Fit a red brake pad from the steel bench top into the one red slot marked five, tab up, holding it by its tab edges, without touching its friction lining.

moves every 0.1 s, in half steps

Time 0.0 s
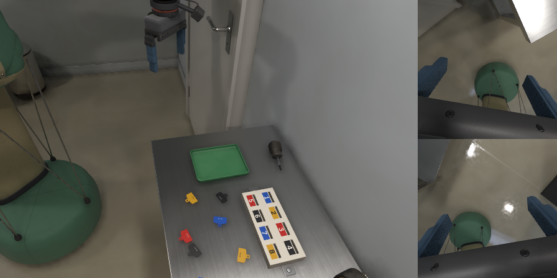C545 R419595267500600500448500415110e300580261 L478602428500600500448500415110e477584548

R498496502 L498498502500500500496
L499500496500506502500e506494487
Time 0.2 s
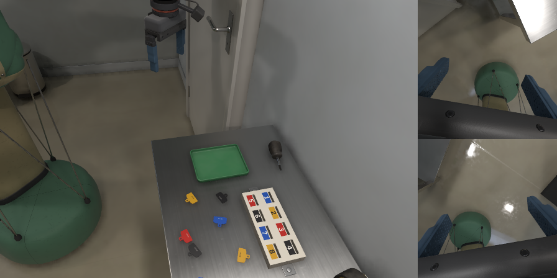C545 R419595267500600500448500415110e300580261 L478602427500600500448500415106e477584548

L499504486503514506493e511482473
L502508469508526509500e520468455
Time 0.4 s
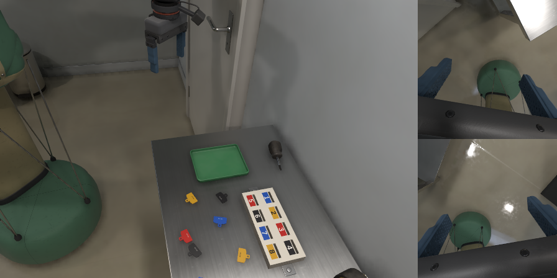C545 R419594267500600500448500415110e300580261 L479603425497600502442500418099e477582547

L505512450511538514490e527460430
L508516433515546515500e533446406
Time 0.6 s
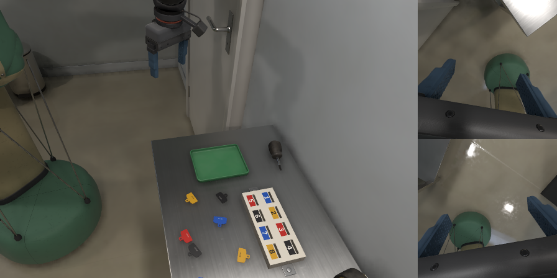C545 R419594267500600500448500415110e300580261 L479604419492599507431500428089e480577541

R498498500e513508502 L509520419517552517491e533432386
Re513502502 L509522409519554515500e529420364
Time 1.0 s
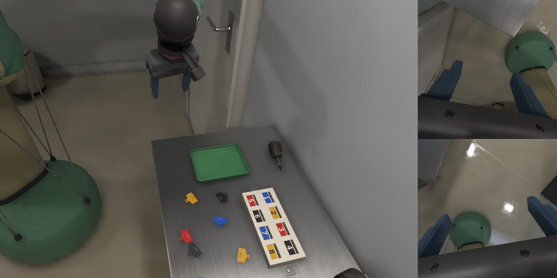C545 R419595267500600500448500415110e299580261 L482610400488596526408500460070e486561516

L512526394522556508490e499402325
L512526394523554504500e488426321
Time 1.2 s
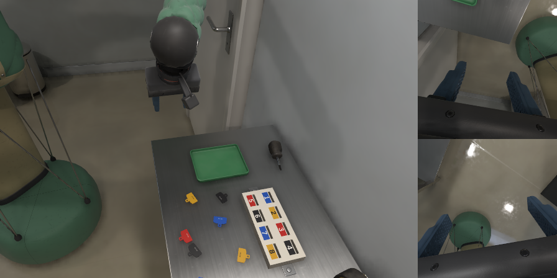C545 R419595267500600500448500415110e299580261 L484613388492593536402499479060e486550500

L512526394523552502500e478448319
L515528395522550500491e471480326
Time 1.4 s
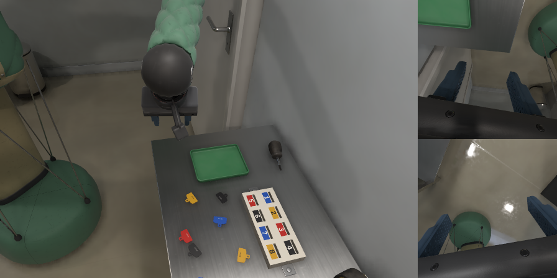C545 R419595267500600500448500415110e299580261 L485616378498589545400499496051e484543482

L514532393522554498500e465508325
R501496506 L514536390524556496497e457526327
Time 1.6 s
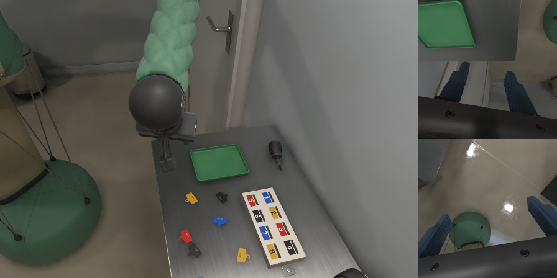C545 R419595267500600500448500415110e299580261 L487619366508585552401499516048e481542466

L512536390523556492500e448528335
R499496504 L510540390522556490500e434512335
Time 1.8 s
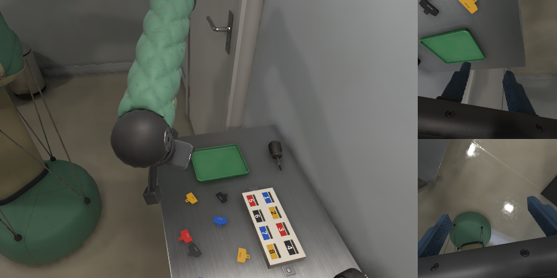C545 R420595267500600500448500415110e300580261 L489623354520580556406499535048e476544451

L510544392522558488500e423504340
L511542398520558486500e424516358
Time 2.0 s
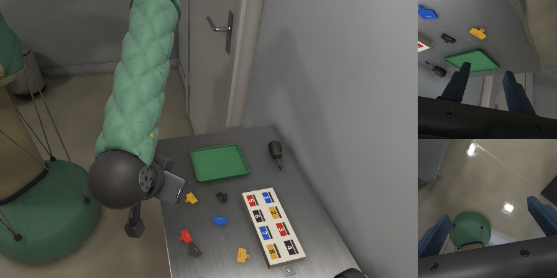C545 R419595267500600500448500415110e299579261 L490628343534574557415499552048e469542435

L509542409517556484500e433532382
R501494506 L509544419515554483500e440540399
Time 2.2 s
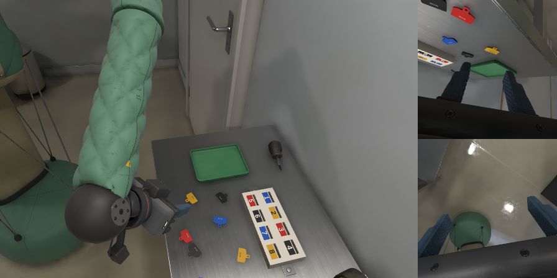C545 R419595267500600500448500415110e300580261 L491632334549568554426499568048e462544424

L508540433513546483500e451544424
L504538446510540486500e464552442
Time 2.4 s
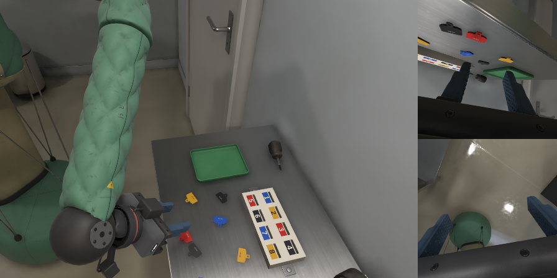C545 R419595267500600500448500415110e300580261 L492636327561563549438499578048e458545417

L503530463506532489500e476544462
L502522477504524491500e483536473
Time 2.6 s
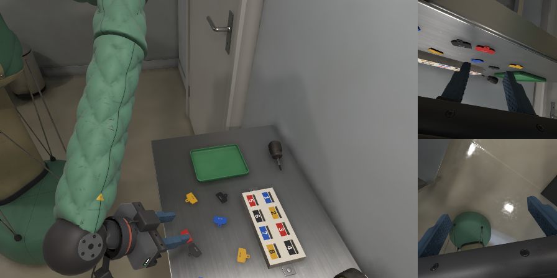C545 R419595267500600500448500415110e300580261 L493639323568559544446499584048e456548414

L500514488503516493500
L497508494499508496500
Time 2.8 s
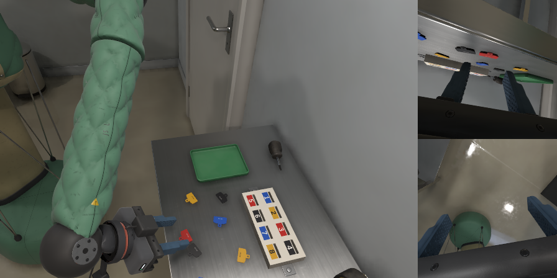C545 R419595267500600500448500415110e300580261 L493641322571557541450499587048e455549413

L498502498500504498500
hold
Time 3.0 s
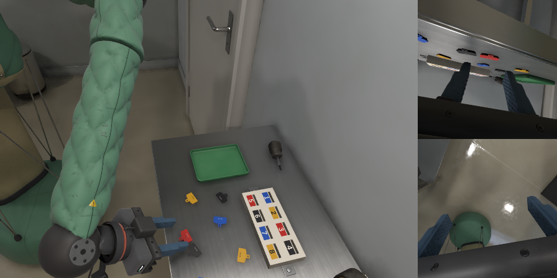C545 R419595267500600500448500415110e300580261 L493641322571557541451499587048e455549413

R498496502
hold
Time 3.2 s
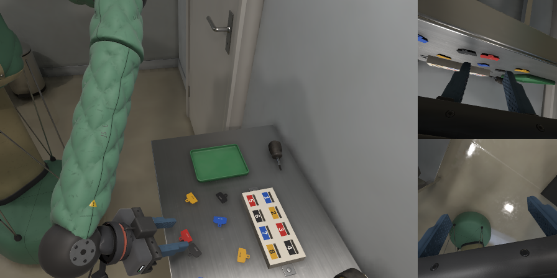C545 R419595267500600500448500415110e300580261 L493641322571557541451499587048e455549413

L498498502
hold
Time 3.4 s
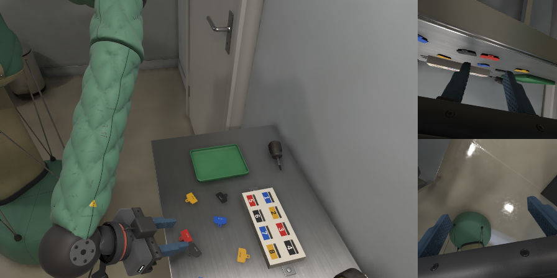C545 R419595267500600500448500415110e300580261 L493641322571557541451499587048e455549413

hold
L499496504
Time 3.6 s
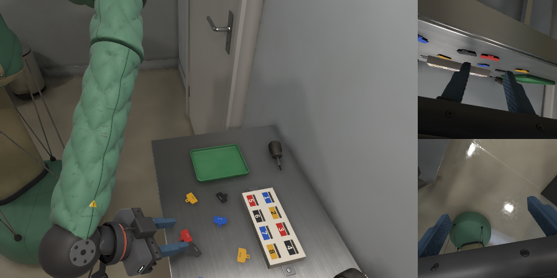C545 R419595267500600500448500415110e300580261 L493641322571557541451500587048e455549413

L497494507
hold
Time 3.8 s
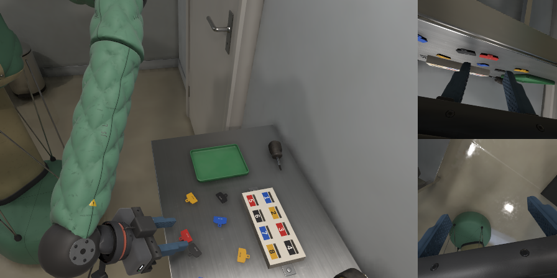C545 R419595267500600500448500415110e300580261 L492641322571557540451500587048e455549413

hold
hold
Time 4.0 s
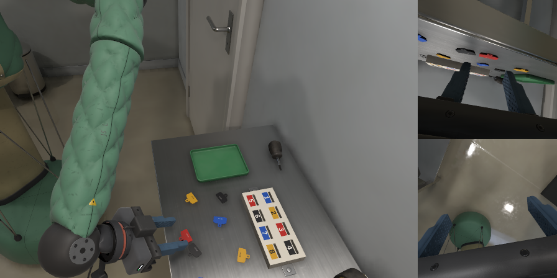C545 R419595267500600500448500415110e300580261 L492641322571557540451500587048e455549413

L505512505498502500471
L510526508
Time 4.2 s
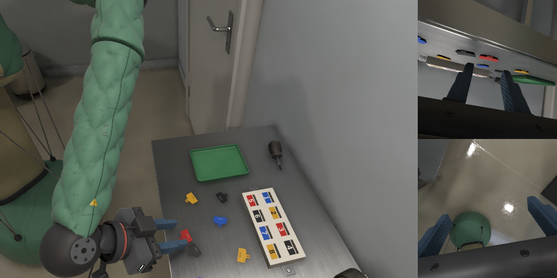C545 R419595267500600500448500415110e300580261 L493643322572557540452500588029e455549413

L510528508500502500500
L505518505
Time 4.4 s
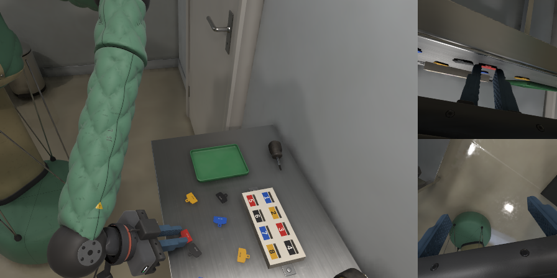C545 R419595267500600500448500415110e300580261 L494646323572557539452500588019e456552414

L501506504
L499502504
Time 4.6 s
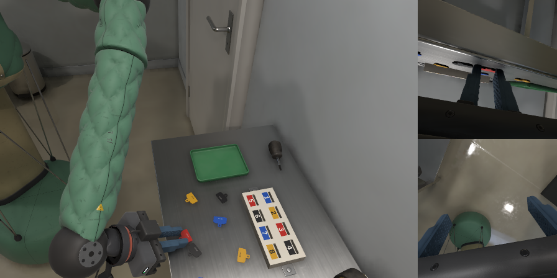C545 R419595267500600500448500415110e300579261 L494646323572557539452500588019e456553413

L499502504500500500481
hold
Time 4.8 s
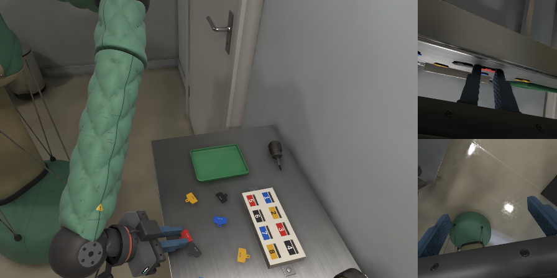C545 R419595267500600500448500415110e300579261 L494646323572557539452500588010e456553413

hold
hold
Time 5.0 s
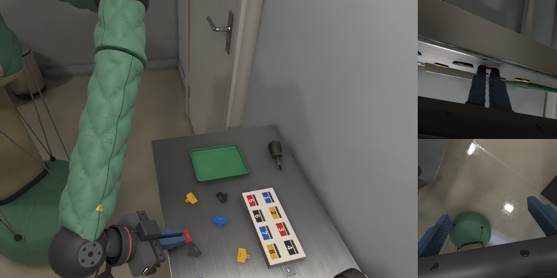C545 R419595267500600500448500415110e300580261 L494646323572557539452500588007e456553413

L499500504
L499492504
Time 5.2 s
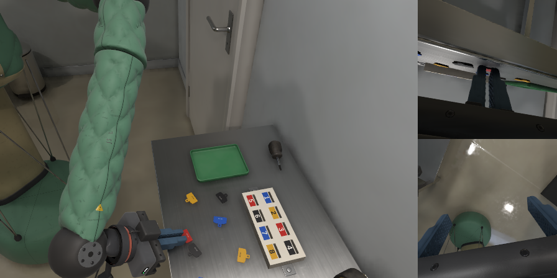C545 R419595267500600500448500415110e300580261 L494646323572557539452500588007e456553413

L499480504
L501466504
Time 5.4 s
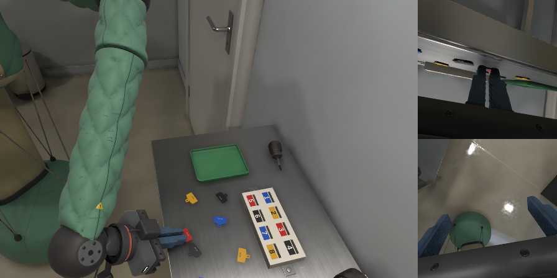C545 R419595267500600500448500415110e300580261 L494645323572557539452500588007e456552414

L501460504e490490490
L498468502e490498490
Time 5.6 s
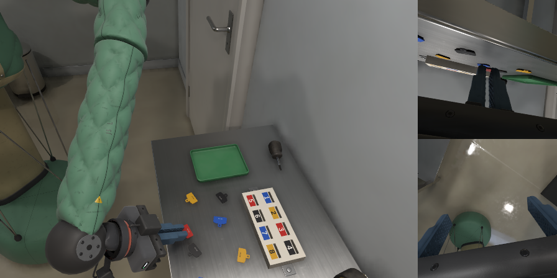C545 R419595267500600500448500415110e300580261 L494641323572557539452500588007e456549414

L496478503e492508489
Le491514487
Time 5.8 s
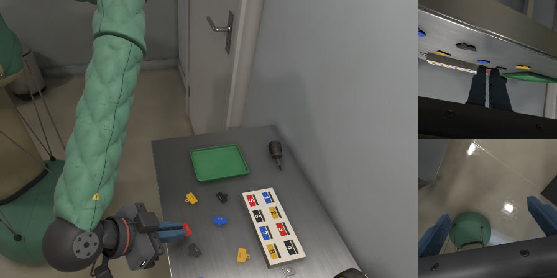C545 R419594267500600500448500415110e300580261 L494639323572557539452500588007e456548415

L500494502
hold
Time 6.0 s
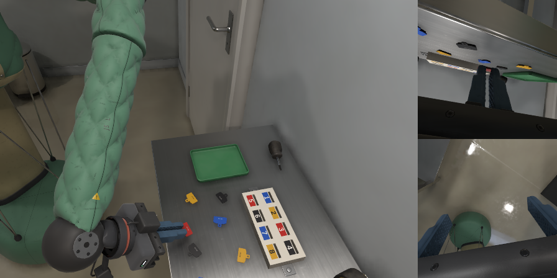C545 R419595267500600500448500415110e300580261 L494639323572557539452500588007e456547414

hold
L503492506497490505500
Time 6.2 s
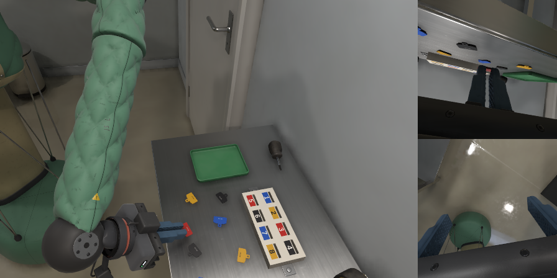C545 R419595267500600500448500415110e300580261 L494639323572557540452500588007e456547414

L507490507494480509500
L514488508490466514500
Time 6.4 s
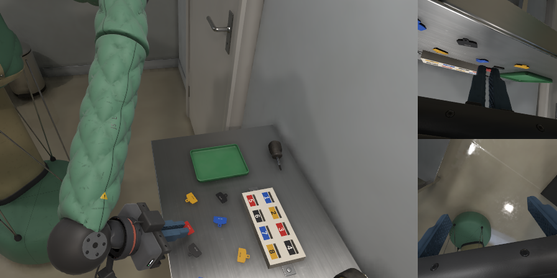C545 R419595267500600500448500415110e300580261 L495638323565561544444500583007e456548415

L518486511485456519500
L523484514479448520500
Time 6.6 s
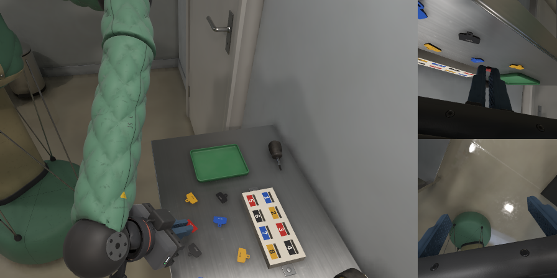C545 R419595267500600500448500415110e300580261 L497637324552569551430500572007e457552415

L527482515477444521500
L528484517475442519500e497544494
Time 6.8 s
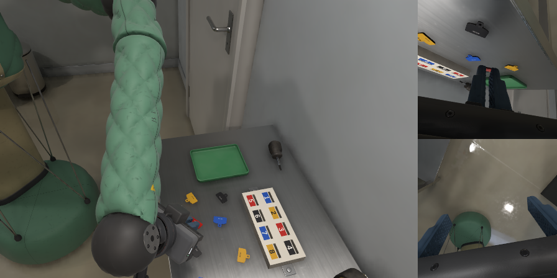C545 R419595267500600500448500415110e300580261 L500636325536576554417499556007e459555416

L532484520470440516500
L532484520470442512500
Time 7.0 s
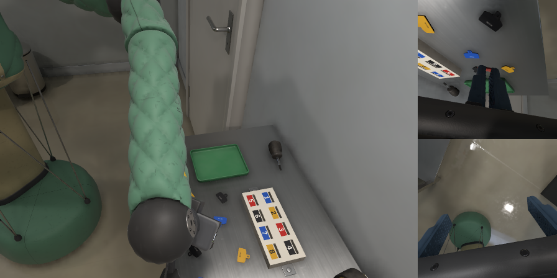C545 R419595267500600500448500415110e300580261 L504634327521583552407500538007e461557419

L533486522469440510500
L533488524467440506500
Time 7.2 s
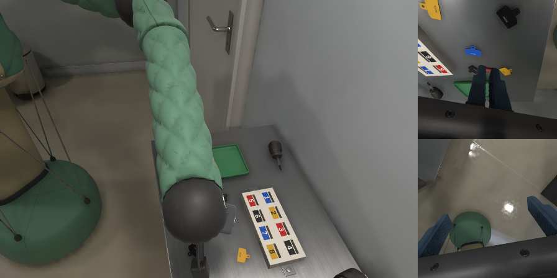C545 R419595267500600500448500415110e300580261 L507633329508589545401500517007e464559423

L535488524466440502500e525522536
L535490524467442500500e525516544
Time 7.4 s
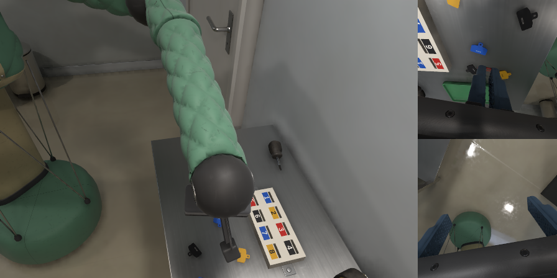C545 R419595267500600500448500415110e300580261 L511632331499594535400501496007e468560430

L533488522467440498500e528518550
L531492523466442494500e532518559
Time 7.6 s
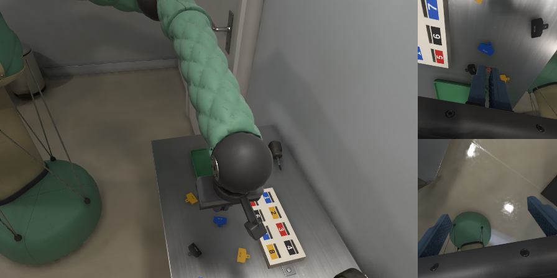C545 R419595267500600500448500415110e299579261 L514631333494597524403500475007e472560437

L533494524468442490500e531516565
L533494524469440486500e528508564
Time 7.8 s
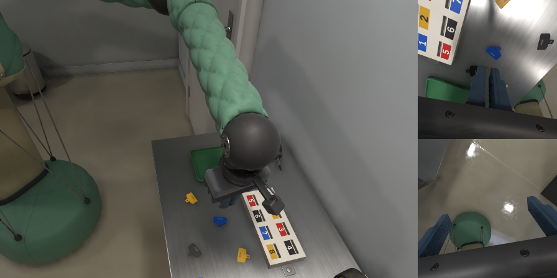C545 R419595267500600500448500415110e299579261 L518631335495599511411500455007e477559447

L531496525472440483500
L531496523474440481500
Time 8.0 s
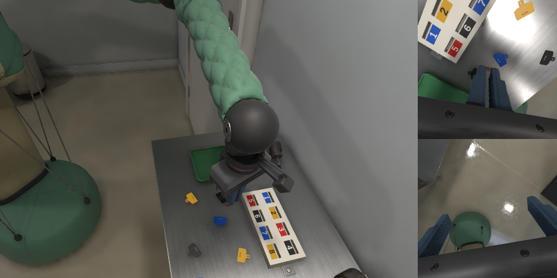C545 R419595267500600500448500415110e299580261 L521631338500600501423501437007e480559455

L530498521476442478500
L528500519479442475500e509498535
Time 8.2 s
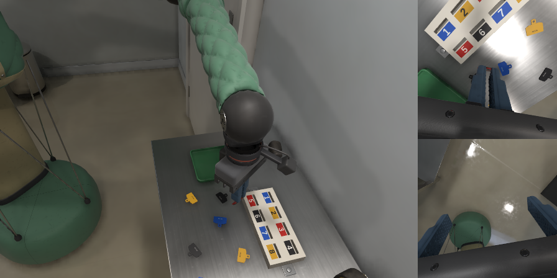C545 R419595267500600500448500415110e299580261 L525631339509599494437501422007e482558462

L528502521480440471500e506492523
L526504519484442470500e501492508
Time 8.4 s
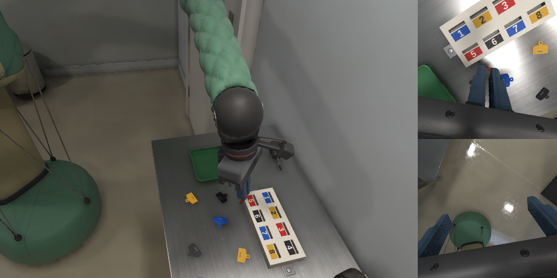C545 R419595267500600500448500415110e299580261 L527632341521597491455501410007e483556467

L524506518486442470500e498494490
L523508516490442469500e493492473
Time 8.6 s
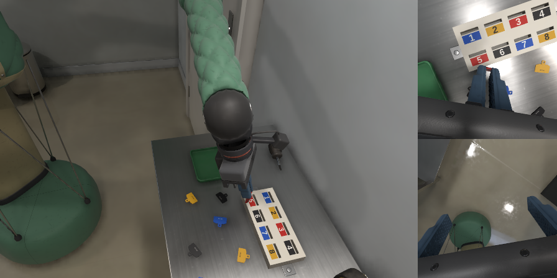C545 R419595267500600500448500415110e299580261 L530633343532594492475500403007e483554469

L521508514494442469500
L516510511499448472500
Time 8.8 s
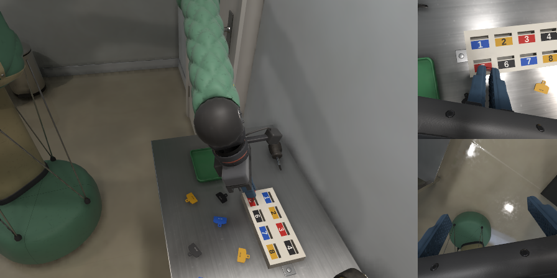C545 R419595267500600500448500415110e299580261 L532634344544590498495500400007e482552467

L514510510499454476500
L512508510500464480500
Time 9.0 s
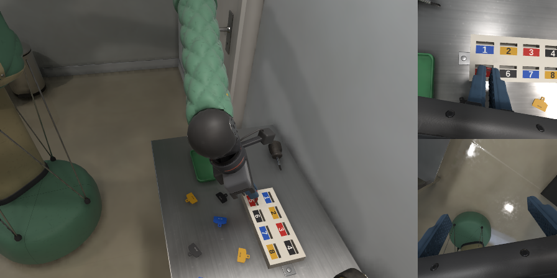C545 R419595267500600500448500415110e299580261 L534636344550586505510500401007e481552463

L505506507501472484500
L503502506502482489500
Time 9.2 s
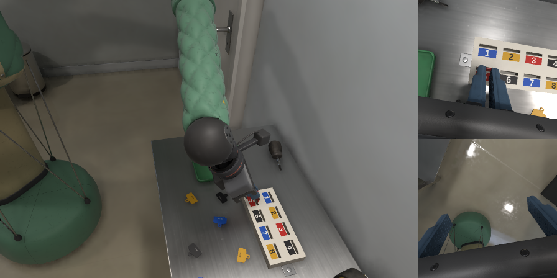C545 R419595267500600500448500415110e299580261 L534637345554583510519500402007e481552460

R499496504 L501500504503490493500e489512461
L501500504502494498500
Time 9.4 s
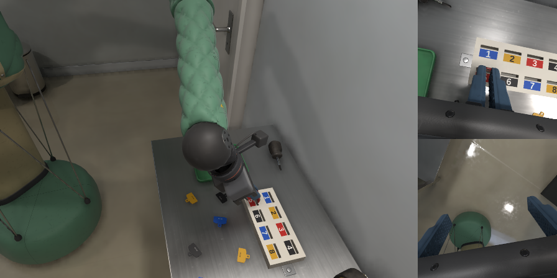C545 R419595267500600500448500415110e299580261 L535637345555582513522501402007e480552458

hold
hold
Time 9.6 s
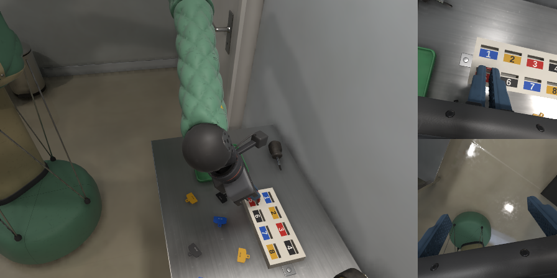C545 R419595267500600500448500415110e299580261 L535637345555582513523501403007e480552457

hold
L499502504
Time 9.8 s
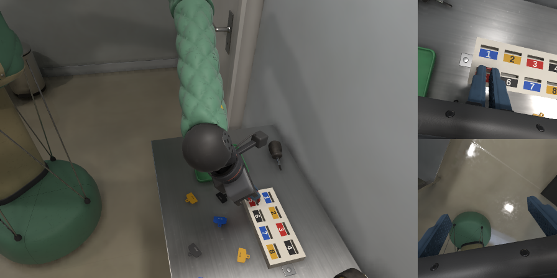C545 R419595267500600500448500415110e299580261 L535637345555582513523501403007e480552457

L499508504
L499510504
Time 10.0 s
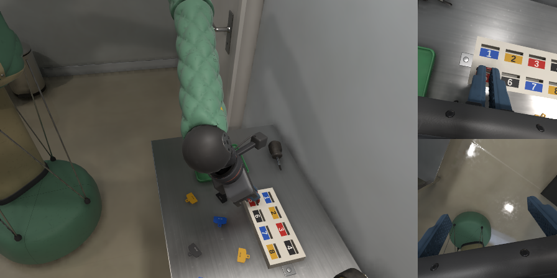C545 R419595267500600500448500415110e299580261 L535638345555582513523501403007e480552457

L499506504
L496504503
